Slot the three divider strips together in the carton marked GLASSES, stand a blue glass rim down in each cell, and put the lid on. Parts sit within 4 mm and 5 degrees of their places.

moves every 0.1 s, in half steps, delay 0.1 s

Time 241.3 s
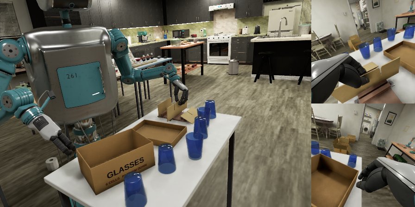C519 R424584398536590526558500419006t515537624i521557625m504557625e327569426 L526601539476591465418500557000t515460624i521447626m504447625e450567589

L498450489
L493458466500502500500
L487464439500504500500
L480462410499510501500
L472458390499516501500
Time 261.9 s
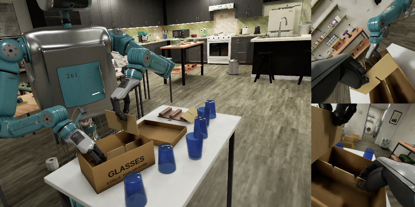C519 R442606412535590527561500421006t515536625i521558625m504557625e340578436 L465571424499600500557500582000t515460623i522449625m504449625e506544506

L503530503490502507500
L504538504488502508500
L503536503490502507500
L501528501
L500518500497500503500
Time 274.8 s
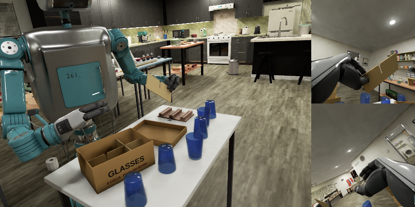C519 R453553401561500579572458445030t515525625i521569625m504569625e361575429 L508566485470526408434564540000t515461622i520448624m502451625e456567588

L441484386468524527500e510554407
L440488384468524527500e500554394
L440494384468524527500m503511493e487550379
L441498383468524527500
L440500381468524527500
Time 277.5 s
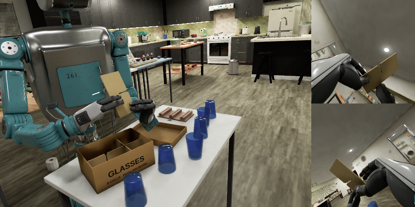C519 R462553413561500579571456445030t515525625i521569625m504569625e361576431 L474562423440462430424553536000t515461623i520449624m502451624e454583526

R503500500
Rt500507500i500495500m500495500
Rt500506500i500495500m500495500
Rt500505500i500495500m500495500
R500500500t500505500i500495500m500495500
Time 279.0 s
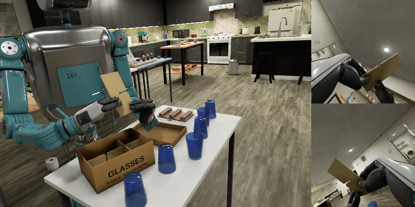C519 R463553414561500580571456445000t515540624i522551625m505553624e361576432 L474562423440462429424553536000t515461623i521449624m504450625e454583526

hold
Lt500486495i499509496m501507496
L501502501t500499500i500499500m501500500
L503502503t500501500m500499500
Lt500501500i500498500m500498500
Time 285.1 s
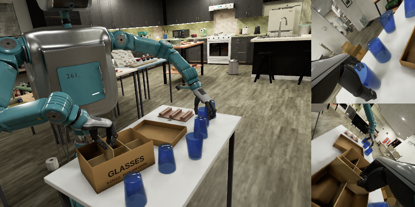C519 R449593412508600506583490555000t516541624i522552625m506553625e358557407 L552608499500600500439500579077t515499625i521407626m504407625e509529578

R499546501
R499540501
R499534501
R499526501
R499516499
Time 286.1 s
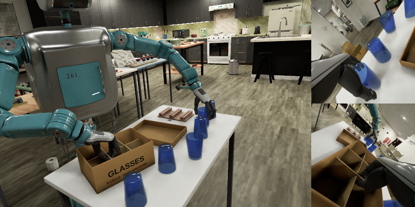C519 R449605412508599506583490555000t516541624i521552625m506553625e359560411 L552608499500600500439500579077t515499625i521407626m504407625e509530578

R499506499i501501500 Lt500490500i500511500m500512500
Rt501498500i501502500m501502500 Lt500491500i500511500m500512500
Rt500498500i500502500m501502500 L500500500t500502500i500501500m501500500
Rt500495500i500507500m501506500 Lt500494499i500502499m500500499
R500494500t500489500i500512500m500512500 Lt500486499i500505499m500502499
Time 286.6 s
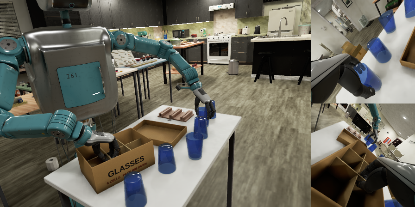C519 R449606412508600506583490555003t515537624i522555625m506556625e358561411 L552608499500600500439500579059t515492625i521419626m504419626e509530578

R500474500t500484500i500517500m499515500 Lt501481498i499510499m500505499
R500452500t500481500i500518500m498518500 Lm500506499
R501440499t500481501i499518500m498517501 L500500500t501481498i499513499m500510499
R500436500501500499500t500481500i499518500m499519500 L499496499i500514499
R500438506506502492500t500485500i500514500m499514500 L493480495
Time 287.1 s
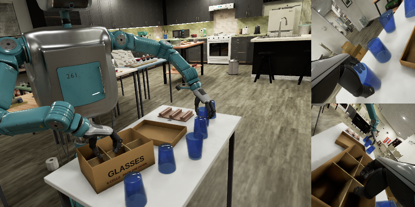C519 R449598412508600505583490555045t515517624i522577626m505577625e358558409 L552608499500600500439500579055t515489624i521419625m504418625e509530578

R501442513511502482500 L486460491
R501442521518504467500t500496500 L471442483497500506500
R500438524525504456500i500501500m500501500 L457432474494500514500
R497438527529506452500 L449430468486500529500
R499438531529506449500 L448434467481500544500
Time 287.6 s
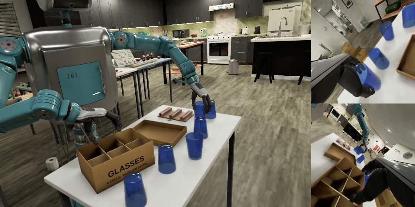C519 R450579417534592519578461549074t515502624i521591626m504591625e349562411 L545595495493600497439498579055t515489624i521419626m503419626e511519579

R498442537529506449500 L445436464478498553500
R502444541529506449500 L442436461475498556500
R504450548531506448500 L438440459474498557500
R508456556531506448500 L435446459475500556500
R512468557528506450500 L434452458475500556500
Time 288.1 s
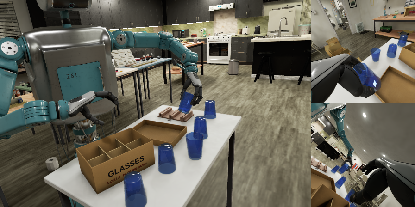C519 R452563428572559537551419529074t515502624i521591626m504591625e344575429 L528579484449583477442486580055t515489624i521419626m503419626e511518579

R517480557526506454500 L433456456475498556500
R518492552520506465500 L428464454475498556500
R519498545512504478500e522520559 L424470453475498556500
R523502536506500489500e515506522 L420476451475498556500
R526506528e510500499 L419482450475498556500
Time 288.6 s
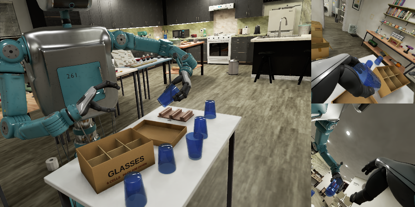C519 R457558442587527541524404511074t515502624i521591626m504591625e349583448 L507567472417541462450477584055t515489624i521419626m503419626e509533576

R518504516500500500500e506498492 L417490448476500554500
L417498448476500554500
L420502451478498550500e455594466
L428508457480498546500e449586465
L445510466484498533500
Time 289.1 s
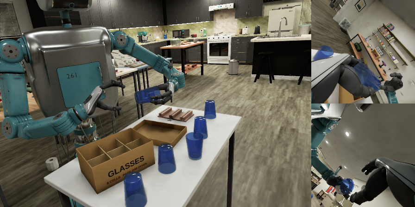C519 R460559445587526541524403511074t515502624i521591626m504591625e350583447 L488564459410494458460474588055t515489624i521419626m503419626e501553570

L464508479491500522500
L482504489495500510500
L494502497
hold
L500500500500500500500
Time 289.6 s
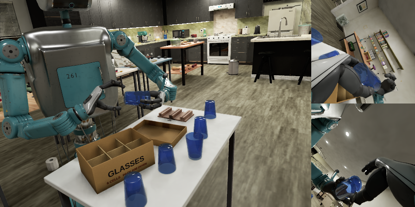C519 R460559445587526541524403511074t515502624i521591626m504591625e350583447 L479565454413475458464475590055t515489624i521419626m503419626e494563565

hold
R503504503501500499500t500505500i500496500m500495500
R508512509502500496500e507502510
R518516514502500496500t500505500i500496500m500495500e511502506 Lt503481498i499512498m501509498
R525514515t500505500i500496500m500495500e516500499
R524508511t500504500i500496500m500495500e516500499
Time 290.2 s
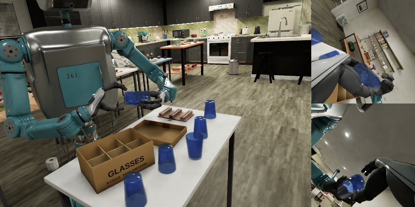C519 R463561447588524542521403510063t515508624i521586626m504585625e352583448 L479565454413475458464475590055t515489624i521419625m504419626e494563565

Rt500504500i500496500m500495500e508500500
R503500503t500504500i500496500m500495500
Rt500504500i500495500m500495500
Rt500504500i500495500m500495500
Rt500504500i500495500m500501500
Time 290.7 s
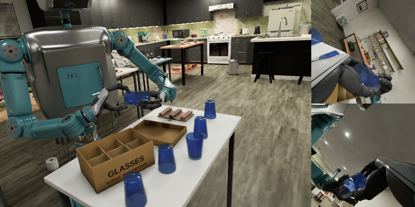C519 R465561448588524542521403510052t515513624i521580626m504579625e354583448 L479565454413475458464475590055t516489625i521419625m504419625e494563565

Rt500504500i500495500m500501500
Rt500502500i500498500m500498500
Rt500509499i500493499m500495499
Rt501516498i499489498m500493499
Rt501518497i499488498
Rt501519497i499487498m500492499
Ri500486498
Lt501485499i499509499m501506499
L501500501t500495500i500503500m500502500
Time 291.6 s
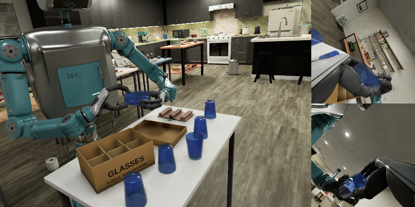C519 R465561448588524542521403510046t515516624i521577625m504577626e354583448 L479565454413475458464475590055t515489624i521419625m504419625e494563565

Lt500501500i500499500m500499500
L501500501t501501500i500499500m500499500
L503500503t501502500i500498500m500499500e492506500
L521506511t501502500i500498500m500498500e487508501
R499498499 L540512520t500506500i500494500m500494500e494504503
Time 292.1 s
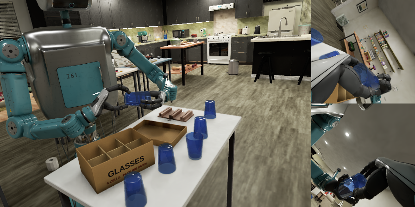C519 R465562448588524542522403510045t515516625i522576626m504576626e354583448 L481565455413475459464475590061t515492625i521417625m504416626e493564565

R490496493496498501500 L550516522t500512500i500490500m500487500e506496503
R481492485491494505500 L552514518506500497500t500513500i500487500m500486500e514488501
R481488477482486513500 L549508504516500491500t500508500m500491500e533470500
R484490471472478520500 L546504491529500484500t500502500
R490490466465474524500 L546502482539500478500
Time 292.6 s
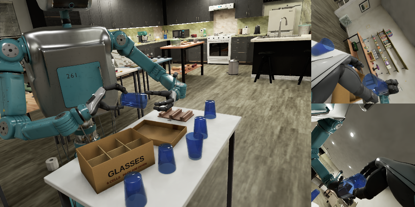C519 R461561445583534545527406521045t515516625i522576626m504576626e351581441 L493568458412482457463470588088t515505625i521403626m504402626e496561566

R490490463463472528500 L548500478546500474500
R492490461460470531500 L549500477549500468500
R495492462459470529500e538422408 L546502474547500462500
R499494463461470528500e547422424 L545504469539502456500
R502498463462470530500 L544506468532502452500
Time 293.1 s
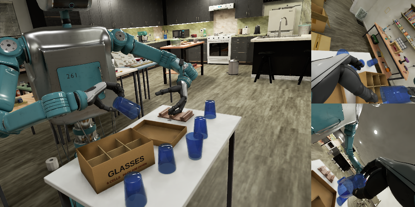C519 R458560434554572544538433564045t515516625i522576626m504576626e359560410 L506571451413529460450449570087t515504625i521402626m504402626e514541557

R504500463460470531500 L540508466525504447500
R504502466459470529500 L535510468522506444500
R506506468461470528500 L531512466521508443500
R507510469461470528500 L530516467519508444500
R507512472461472528500 L527520467519508444500
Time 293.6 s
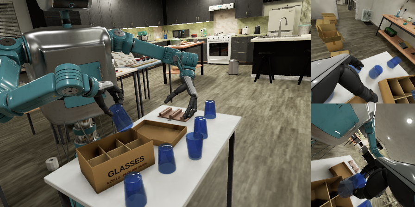C519 R458563425524593526531467589045t515516625i522576626m504576626e374544403 L515575443434571473433462564087t515504625i521402626m504402626e518537546

R507514475461472528500 L525524469518508443500
R505516479468476524500 L524526470518510443500
R502516482475482517500 L524530470519510444500
R499520482485490511500 L525536469519508447500
R498522480 L525542471515506451500
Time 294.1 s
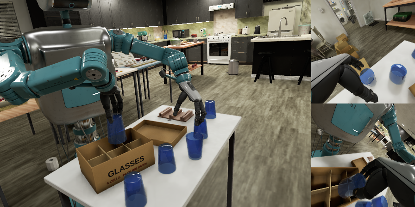C519 R458568417500600500513500599045t515516625i522576626m504576626e391530405 L525584435481598494425489566087t515504625i521402626m504402626e517537528

R499516487t502520496i498488498m501494498 L522544477510506464500
R500506497 L518540484507504478500
L510526491503502489500
L503510497502500496500
hold
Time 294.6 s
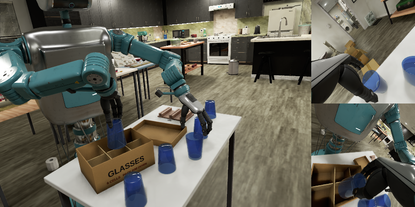C519 R458570416499600500513501599045t516516625i521577626m504576625e391531405 L529592431500600500426500568087t515504625i521402626m504402626e514540522

hold
hold
R499510501498500491500 L501516501t500496500i500504500m501504500
R499522501496500487500 L501532501e497506500
R497524500498500491500 L500538500i500504500
R501522499 L500536497t500501500i500499500m500499500
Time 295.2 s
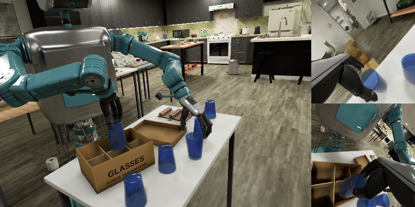C519 R458573416505600498513501599045t516516625i521577626m504576625e388534404 L529597432500600500426500568080t515501625i521406626m504405626e514541521

R504522496 L500538500t500496500i500503500m500501499
R505522493 L500538500t500499500i500501500
R503516494 L500534500t500498500i500502500m500501500
R503510497 L500530500t500491500i500506500m500504500
R501510499 L499520501t500499500i500501500m500501500
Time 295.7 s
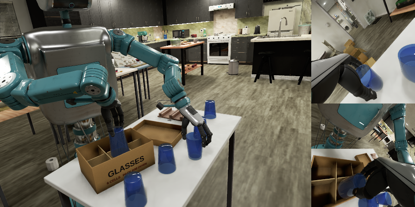C519 R459578415505600498513501599045t516516625i521577626m504576625e389535405 L529605431500600500426500568077t515499625i521408626m504406625e512544521

R500516500 Lt500494500i500505500m500504500
R499528501 Lt500505499i500496500m500499500
R500540503e498512504 Li500497500
R500554503e498516507
R499560501t500519496e501520513 Lt500502500
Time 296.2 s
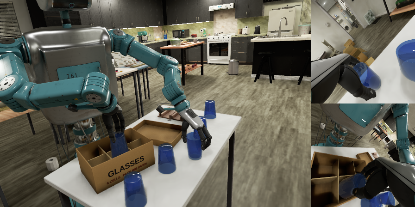C519 R459586415505600498513501599045t516516625i521577626m504576625e389539407 L529608432500600500426500568075t515498624i521408626m504408625e511546521

R499554501e502520514
R500544500e502516511 L500500500
R500534500
R500524500
R499512501
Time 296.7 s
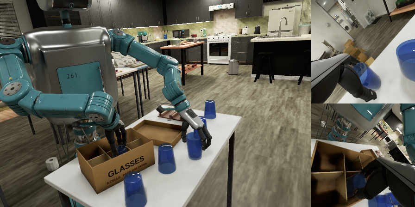C519 R459599415505600498513501599045t515516624i521577626m504576625e390543409 L529608431500600500426500568076t515499624i521408626m504408625e511546520

hold
hold
hold
Rt501510499i500494499m500497499 Lt500494500i500504500m500506500
R499502499t500501500i500500501m500500501 L500502497t500488500i500510500m500511500
Rt500499500i500501500m500501500 Lt500488500i500511500m500512500
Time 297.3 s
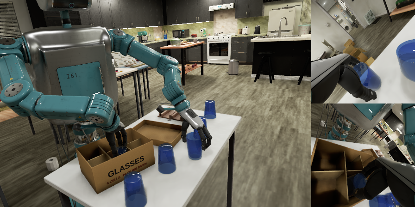C519 R459599415506600498514501599046t515516624i521576626m504576625e390543410 L529608432500600500426500568075t515498624i521409626m504409625e511545520

R500498500t500499500i500502500m500502500 Lt500489500i500511500m500512500
R499478501t500498500i500502500m500502500 Lt500501500i500499500m499500500
R497454500501502499500i500502500m500502500 Lt500493500i500502500m500501500
R497444500510514493500i500502500m500502500 Lt501485499i500506499m500502499
R496448501520528490500t501500500 Lt501480498i500511499m500505499
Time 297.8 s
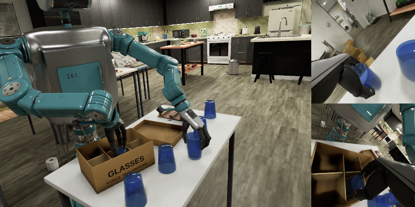C519 R459593415507600499515500599052t514513624i521580626m504579626e387542407 L529608431500600500426500568058t515490625i521417626m504417626e511546520

R493450501529538487500 Lt501482498m500506499
R491448502533544483500t500501500 Lt501481498i500513499m500508499
R489448502535546482500t500501500e420528487
R487450504535544482500i500499500 L499496501
R484452504536542480500 L494478503
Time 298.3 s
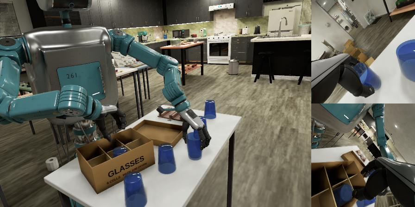C519 R457580416522596518544474586052t515513624i521581626m504580625e372547403 L529608431500600500426500568056t515488625i521418626m504418625e511546520

R481454506538540476500 L489456502499500501500
R480456508538536470500 L481440503494500508500
R478456509537530463500 L476438506489500518500
R478460512536524459500 L473440509483502532500e521476538
R480464513536520456500 L471442510477504543500
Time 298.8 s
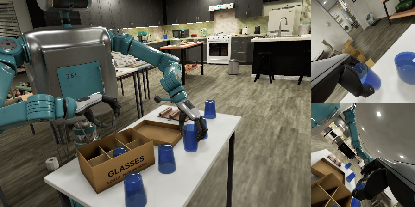C519 R453566419556574537556433549052t515513624i521580626m504580625e348561411 L524596432491599494426497568056t515488625i522418626m504418626e515541526

R484468521534518455500 L470442511474504548500
R489472526533516453500 L467444511471502551500
R501486534530516459500e501560586 L464446511471502551500
R518500538526514466500e519550583 L461448511472504553500
R531508537517508477500 L458452511472504553500
